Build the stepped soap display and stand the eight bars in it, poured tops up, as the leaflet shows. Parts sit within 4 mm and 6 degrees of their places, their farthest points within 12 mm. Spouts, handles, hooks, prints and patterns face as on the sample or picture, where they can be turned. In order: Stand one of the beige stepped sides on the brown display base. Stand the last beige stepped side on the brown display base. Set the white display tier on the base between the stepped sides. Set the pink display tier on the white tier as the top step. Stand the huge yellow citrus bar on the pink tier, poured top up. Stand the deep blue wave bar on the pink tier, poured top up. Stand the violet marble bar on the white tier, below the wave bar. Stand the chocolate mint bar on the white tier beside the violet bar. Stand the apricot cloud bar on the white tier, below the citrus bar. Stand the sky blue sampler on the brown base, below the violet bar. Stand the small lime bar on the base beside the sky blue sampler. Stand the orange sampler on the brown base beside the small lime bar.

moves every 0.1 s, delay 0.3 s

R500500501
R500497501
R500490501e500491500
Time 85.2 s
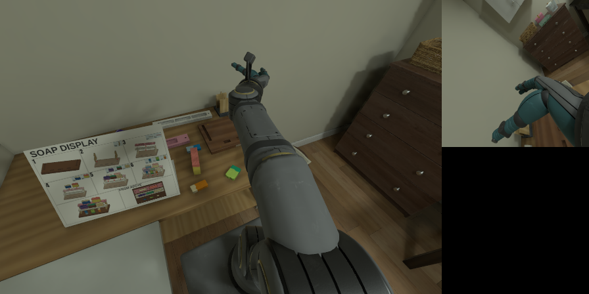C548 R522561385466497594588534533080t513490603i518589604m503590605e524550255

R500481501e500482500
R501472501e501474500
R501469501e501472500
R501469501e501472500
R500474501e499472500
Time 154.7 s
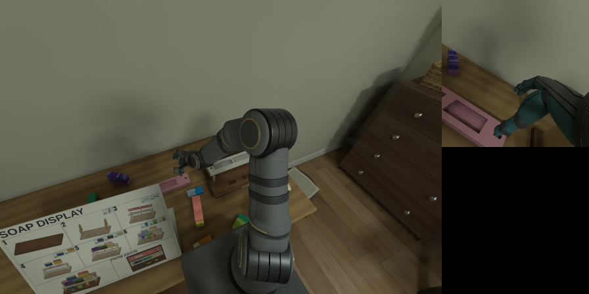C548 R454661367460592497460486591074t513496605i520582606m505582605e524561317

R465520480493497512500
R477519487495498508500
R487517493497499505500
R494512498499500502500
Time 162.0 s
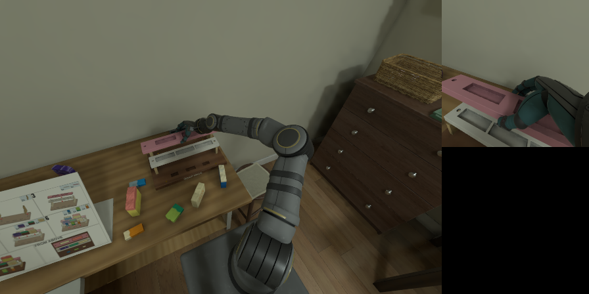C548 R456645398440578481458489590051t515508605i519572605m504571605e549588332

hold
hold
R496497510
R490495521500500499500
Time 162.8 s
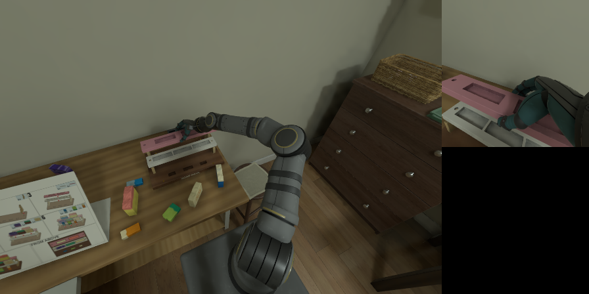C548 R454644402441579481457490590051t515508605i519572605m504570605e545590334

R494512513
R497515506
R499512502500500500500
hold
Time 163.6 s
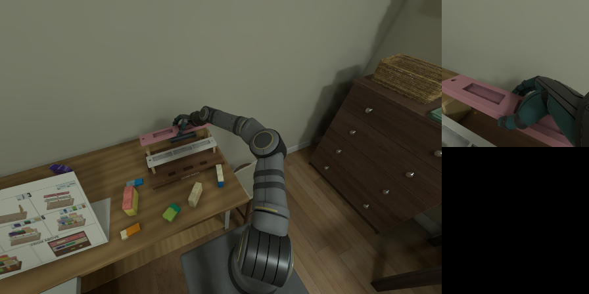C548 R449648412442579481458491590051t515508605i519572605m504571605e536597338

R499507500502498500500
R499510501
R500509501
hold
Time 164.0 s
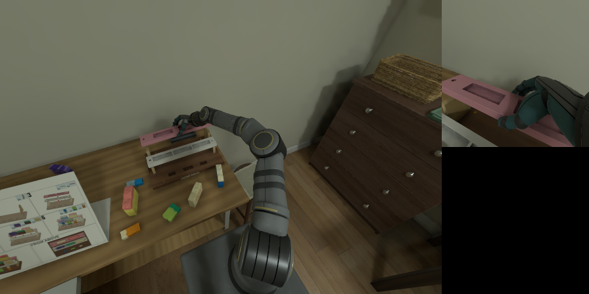C548 R449649413442579481458490590051t515508605i519572605m504571605e536597339

R501502500
hold
hold
hold
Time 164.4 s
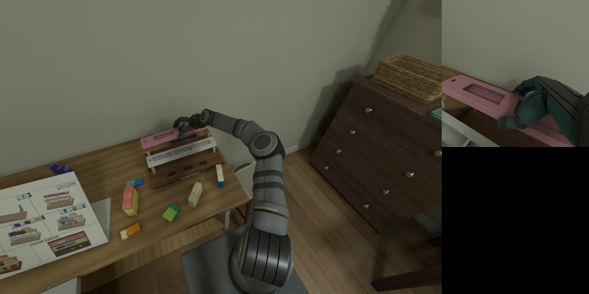C548 R449652413442579481456489589051t515508605i519572605m504571605e536600339

R500500499499500501500
R500502499
R500503499
R500504500
R499503499
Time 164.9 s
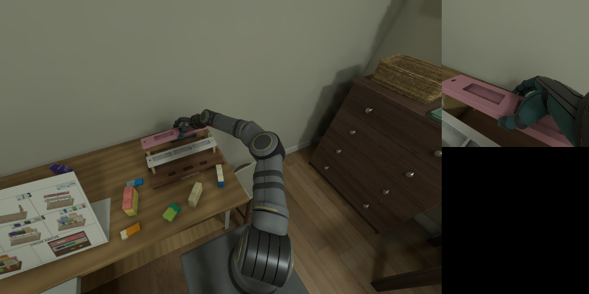C548 R449652413442579481456489589051t515508605i519572605m504571605e536601339

R498503499
R498502499
R498503499
R499504499499500501500
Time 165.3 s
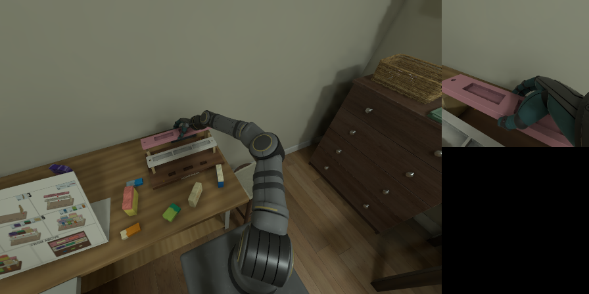C548 R449654412442579481456489589051t515508605i519572605m504571605e536601339

R499505499
R498506499499500502500
R497507498
hold
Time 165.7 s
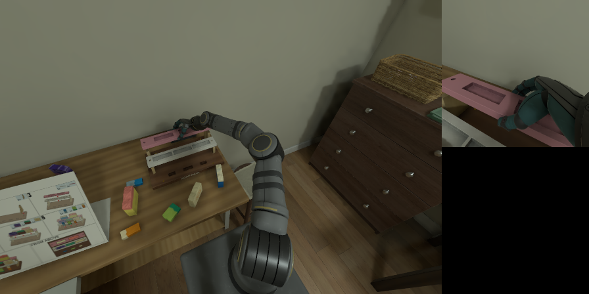C548 R448654413441578481457489589051t515508605i519572605m504571605e536602340

hold
hold
R499500499
hold
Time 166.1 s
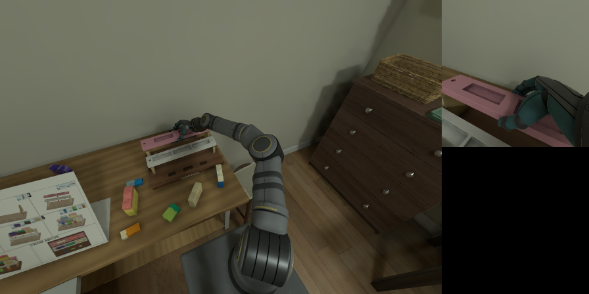C548 R448656412440577480457489590051t514508605i519572605m504571605e536604340

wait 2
R498500499
R498501499
R498503499
hold
R499504499t500516498i500493500m501492498
Rt500506500i500497500m500497500
Rt500499500i500501500m500501500
Rt500499500i500501500
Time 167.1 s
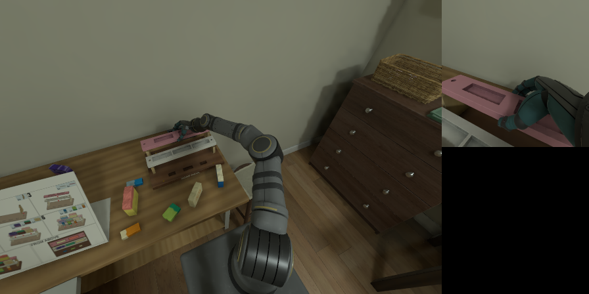C548 R448657412440577480457489590051t514508605i519571605m504571605e536604340

R499501499t500499500i500502500m500502500
Rt500498500i500502500m500502500
Rt500495500i500505500m500506500
Rm500505500
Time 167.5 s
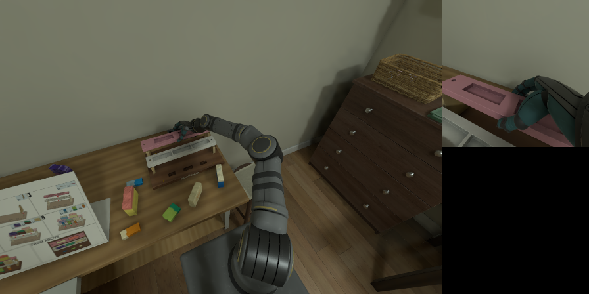C548 R448657412440577480457489590054t514506605i519573605m504572605e536604340

Rt499497500i501502500m501503500
hold
hold
hold
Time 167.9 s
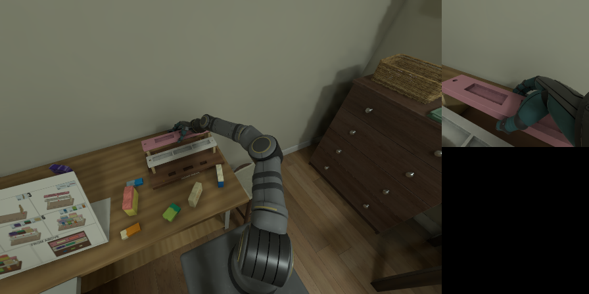C548 R447658412440577480457489589064t513501605i520578605m505578605e536604340

Rt500504500i500495500m500495500
hold
Rt500504500i500495500m500495500
Rt499504500i500495500m500495500
Rt499504500i500499500m500495500
Rt500504500m500500499
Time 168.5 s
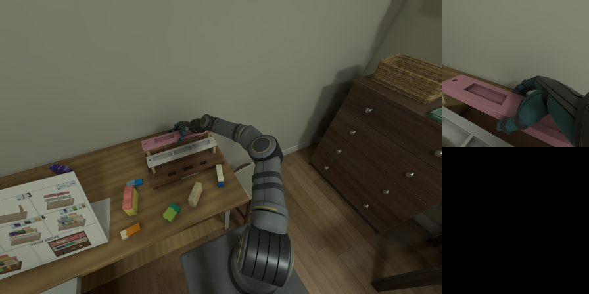C548 R447658412440577480457489589056t513505605i520573605m505573605e536604340

Rt500506500i500496500m500497499
Rt501514499i499492500m500493499
Rt501520498i499488500m500489499
hold
Rt501521497i499488499m500489498
R500500499
R500501499
R499501499
R498501498
R497500498
R497500498
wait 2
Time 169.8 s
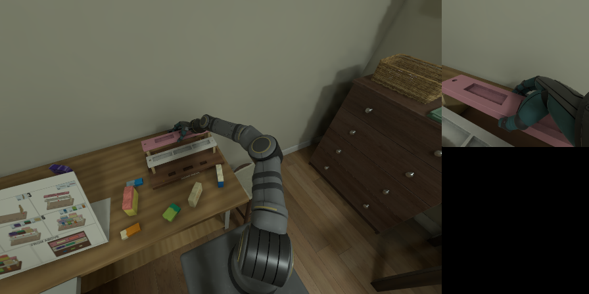C548 R447658412440577480457489590051t513507604i520571605m506570605e535604340

hold
R497500498
hold
R496500498
R497500498
R497500498
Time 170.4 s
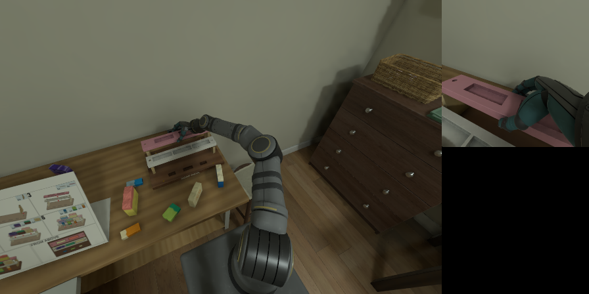C548 R447658412440578480457489590051t513507604i520571605m506570605e535604340

hold
hold
Rt500511500i500494500m500494500
Rt499500500i500499500m500499500
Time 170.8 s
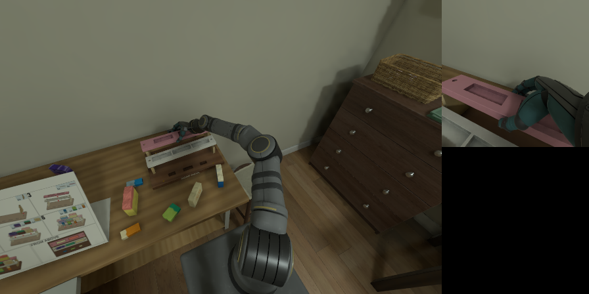C548 R446658411440578480457489590051t513507604i520571605m506570605e535604340

Rt500499500i500501500m500501500
Rt500499500i500502500m500502500
Rt500499500i500502500m500502500
Rt500498500i500503500m500503500
Rt500495500i500505500m500505500
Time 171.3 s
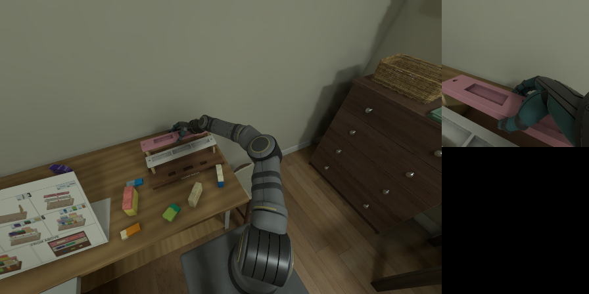C548 R446658411440578480457489589055t512505604i520573605m505572605e535604340

Rt500496500i500503500
Rt500498500
hold
hold
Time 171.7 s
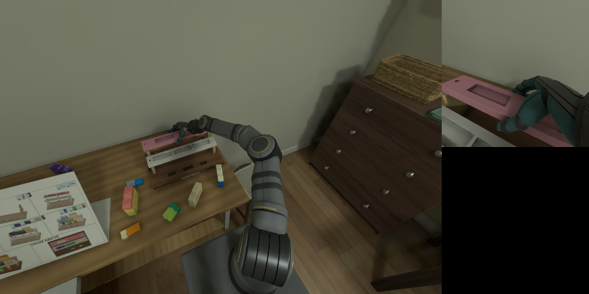C548 R446658411440577480457489589062t512502605i520577605m506576605e535604340

hold
R503490501t500505500i500495500m500494500
R506480502t500511500i500489500m500489500
R507473502505501496500t500512500i500489500m500488500
R506475501510502492500t500506500i500489500m500491500
R506482498515504489500t501500500i500498500m500499500
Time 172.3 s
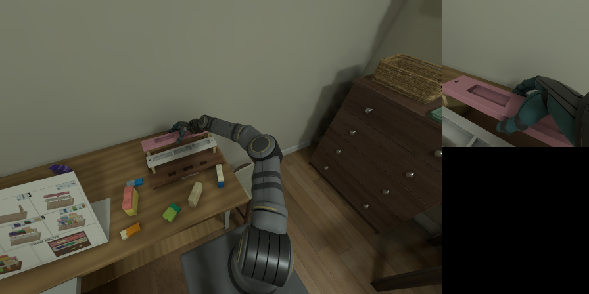C548 R447655411440577480457489589054t512505605i520572606m506572606e536603340

R509490493516505487500t501508499i500496499m500496499
R519496486516506486500t500501500i500497500m500497500
R530499480515507485500t500504500i500495500m500495500
R542502474514507485500t499504500i500496500m500495500
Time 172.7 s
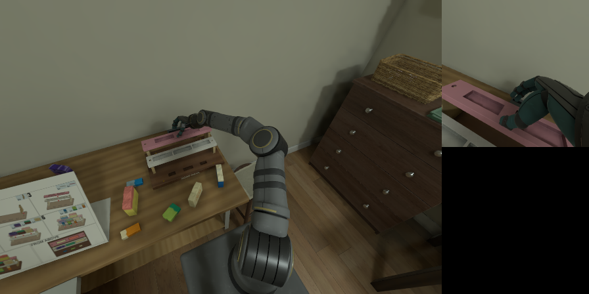C548 R449649411448585494458481589040t513512605i520564605m506565605e535590336

R549505471512508484500
R547509472509507483500t500505500
R540513478507505481500i500498500m500498500
R526520486506503482500t501511498i500494499m500494498
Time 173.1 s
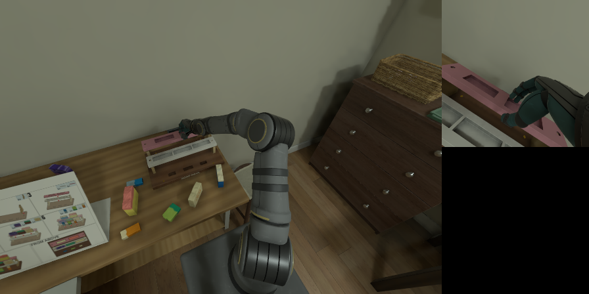C548 R461650404463592512461473588029t513517604i520559605m505559605e529570325

R515525493505501484500t500502500i500499500m500499500
R506526498503501489500t500499500i500502500m500502500
R502523500502500493500m500503501
R501515501
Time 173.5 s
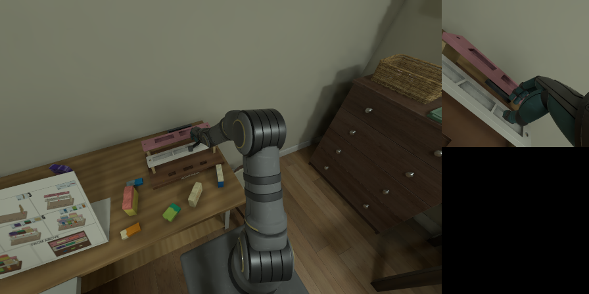C548 R473656399483596522460473588018t513524604i520555605m505555604e518562318

hold
hold
hold
R499504502
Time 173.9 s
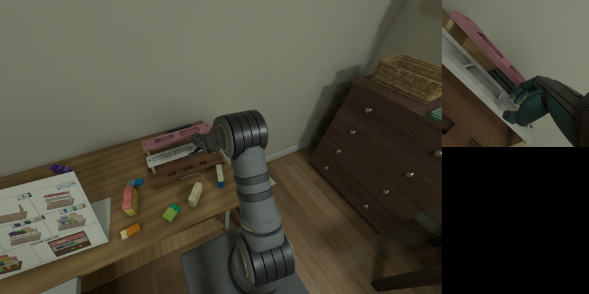C548 R473662399488597523459474587025t513521604i520558605m506558605e513565319

R498509503
R498513503
R499513502
R499511501
R498509500t500502500i500498500m500498500
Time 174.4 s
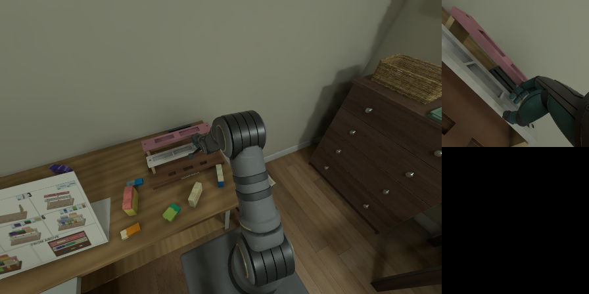C548 R473664400489597523459474587025t513521604i520558605m506558605e512566320

R497506499t500503500i500499500m500499500
R497504499t501509498i500497499m500496498
Rt500501500i500501500m500499500
Rt500506499i500497500m500496499
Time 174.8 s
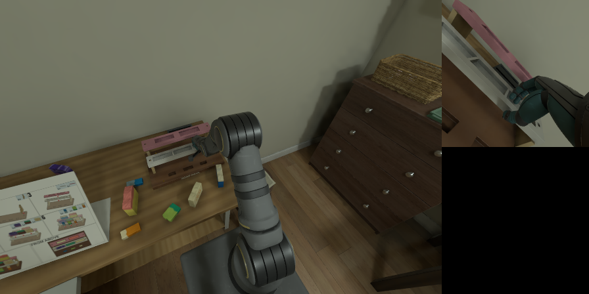C548 R472668400489597523459474587022t513522604i520557605m506557605e511568322

Rt501512496i499494499m500494498
Rt502517494i499491498m499492497
Ri499494498
Rt501515495i499495499m499494498
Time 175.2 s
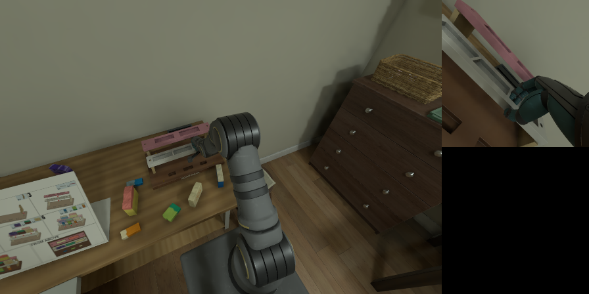C548 R472668399489597523459474587013t513527603i520554605m506552604e511569322

R499499501
R498500500t501516495i500495499m500493498
Rt502517494i500494498
R498500500m500492497
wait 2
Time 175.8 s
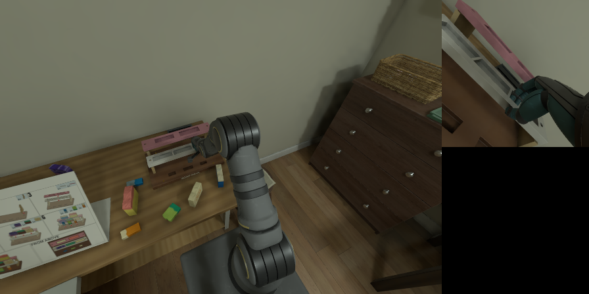C548 R472668399489597523459474587010t513528603i519551604m505551604e510569322

hold
R498500500
hold
hold
R498500500
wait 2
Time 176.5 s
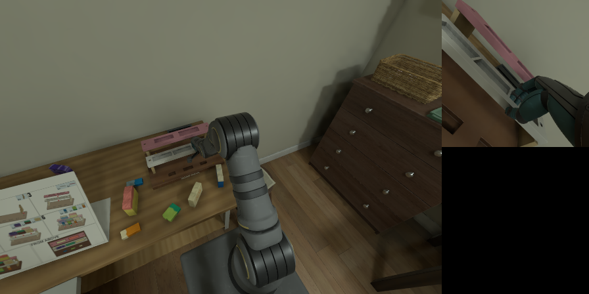C548 R471668399489597523459474587010t513529603i520551604m505551604e510569322

hold
Rt501509497i500497499m500496498
Rt501500500i500499500m500499500
Rt500499500i500501500m500501500
Rt500499500i500502500m500502500
Rt500499500i500503500m500503500
Rt500499500i500503500
Rt500499500i500503500
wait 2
Ri501502501
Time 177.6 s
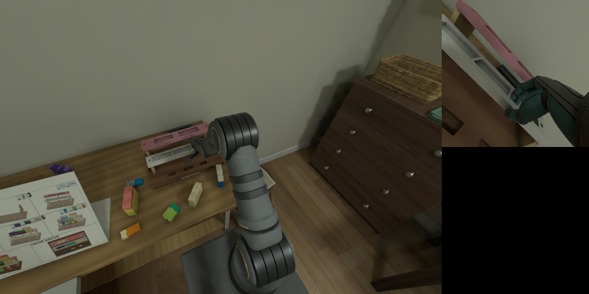C548 R471668399489597523459474587016t512525604i519554604m505554604e510569322

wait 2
R501490500t500493500i500508500m500506500
R501482499t500487501i500517501m500512501
R496478494499496498500t500485501i500521500m500514501
R488481487499492495500i500511500
R474484477497486492500i500501500
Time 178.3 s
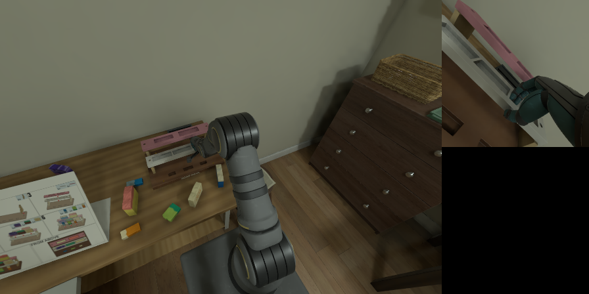C548 R471666399488597523459474587029t512519604i520563605m505560605e510567320

R462485468497483490500i500496500
R455485463496480490500
R453485461496478491500
R455487462496477493500
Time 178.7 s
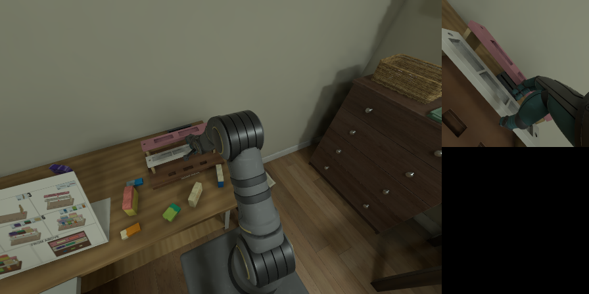C548 R466661394492597521449478583049t512509605i520573605m505569605e511564317

R459488464497476495500
R463491465498476497500
R467493467499476498500
R469496468500476500500
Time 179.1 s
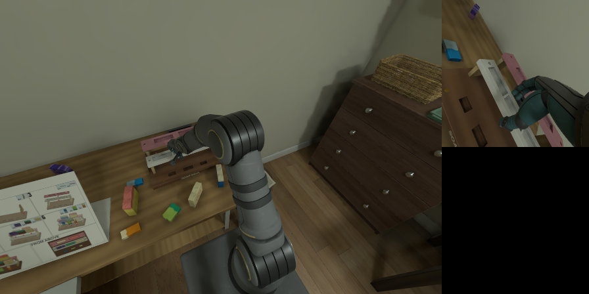C548 R449656379498599515425488566049t512509605i520571605m505570605e510560312

R471499468501475502500
R471501468502475505500
R472503466504476506500
R471504463505477507500
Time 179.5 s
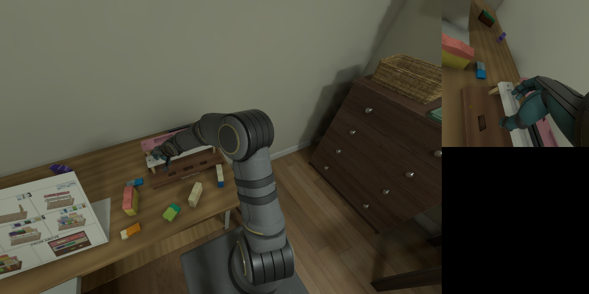C548 R438654368495599514410490542049t512509605i520570605m505570605e516562317

R469505460506478508500
R467505458507479509500
R467505456508479510500
R467504456509480510500
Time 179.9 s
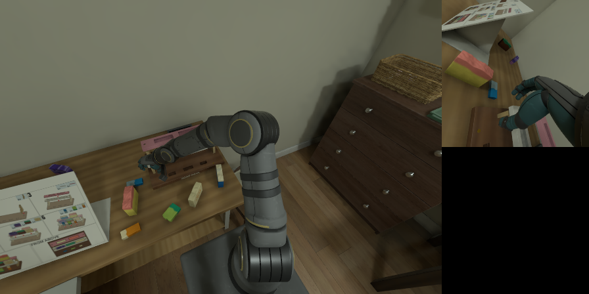C548 R428655356484597517403481515049t512509605i520570605m505570605e519567323

R470504459509482510500
R475504468508485508500
R482506477506488506500
R489509488504492504500
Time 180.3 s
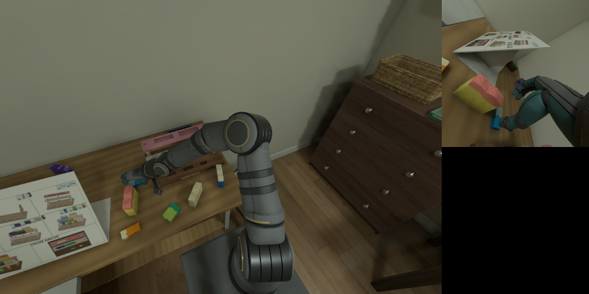C548 R416657341469593521405470490049t512509605i520570605m505570605e516571326

R494512495
R498510500
hold
hold
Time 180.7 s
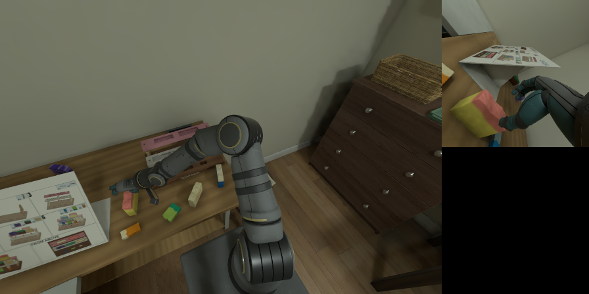C548 R411659335461589522409466478049t512509605i520570605m505570605e513575328

hold
R499508501
R498515502t500502500i500497500m500497500
R496523502t500504500i500495500m500495500
R496525503i500495500
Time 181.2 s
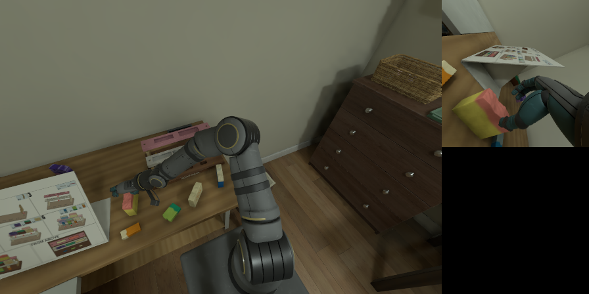C548 R411661335461589522409466478049t512509605i520570605m505570605e512576329

R496523502t500504500i500496500
R498518503t501505499m500498499
R499511501t500501500m500499500
Rt500504500i500498500m500497500
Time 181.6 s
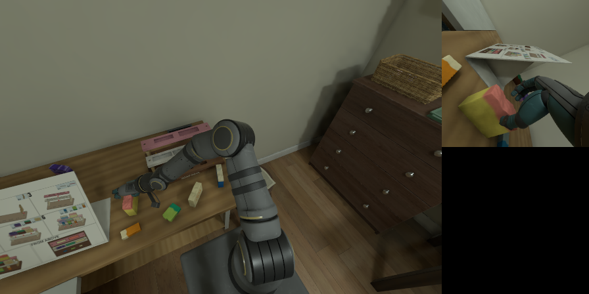C548 R410667336461589522409466478042t512511605i520566605m505565605e509580330

Rt500499500i501500500m500500501
Rt500502500i500498500m500498500
Rt500505500i500495500m500495500
Rt500505500
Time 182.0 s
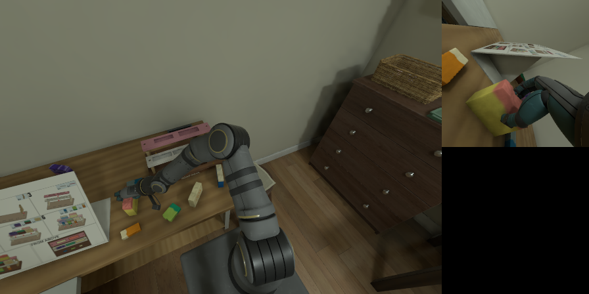C548 R409672336461589522409466478035t513516605i520563605m505563605e507584331

Rt500502500i500495500m501500500
Rt500504499i500499500m500498499
Rt501512497i499496499m500494498
R500499501500499500500t502519495i499492498m499490497
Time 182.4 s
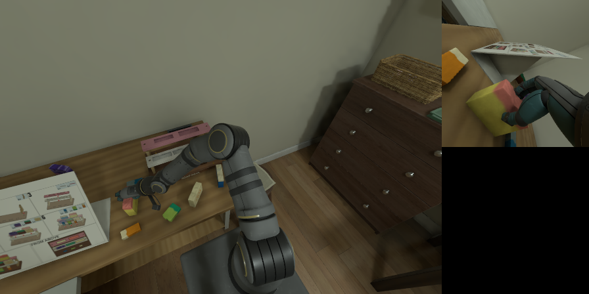C548 R409672336461589522409466478031t513517605i520560605m505561606e507584331

R500499500t502520494i499491497m500489496
Rt502520494i499490497m500489496
R501499500500500500500
Ri499491498m499490497
hold
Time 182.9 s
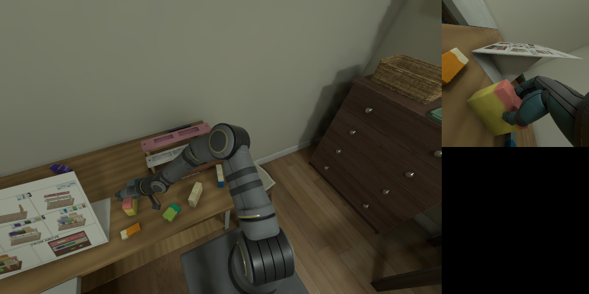C548 R409672336461589522409466477027t513519604i520559605m505560605e507584332

hold
R501487502500502500500
R503473504500504500500
R508456512500510500500
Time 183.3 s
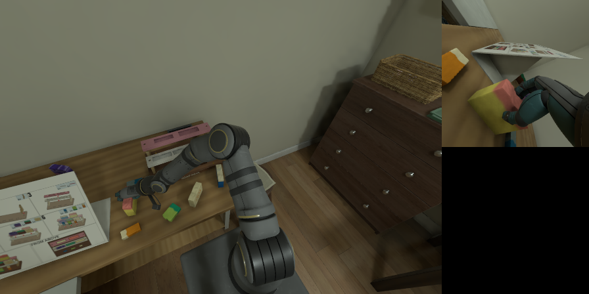C548 R409672336461590522409466477027t513520604i520559605m505560605e507584332

R515447521499515499500
R521447530499520498500
R525451536499523498500
R528456541500525498500
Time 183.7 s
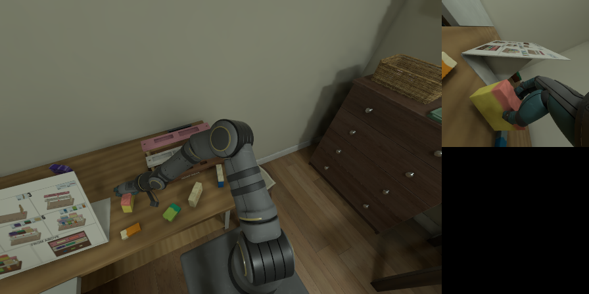C548 R411661339464590525407466486026t513520604i520559605m505559605e510573326

R530460544500525498500
R532464546500525499500
R533466549501525499500
R535470552501524500500
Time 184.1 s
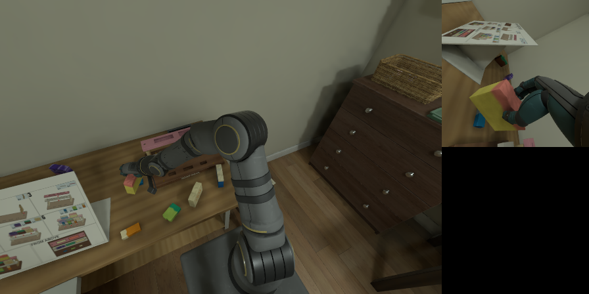C548 R420646353474591533406469512026t513520604i520559605m505559605e512560313

R536473555501524500500
R538478557501523501500
R538481558501522501500
R539484558502522501500
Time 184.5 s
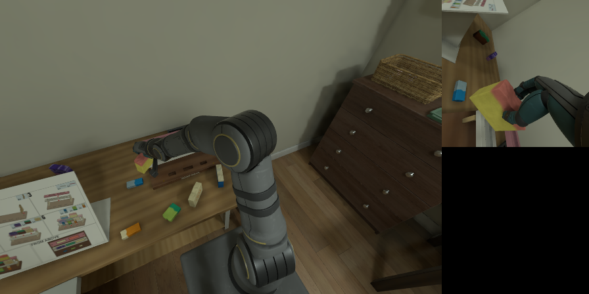C548 R431636370485591539413469538026t513520604i520559605m505559605e512555304

R539487559502522502500
R538489558502523503500t500519495
R537492558502524503500
R535495554502524503500
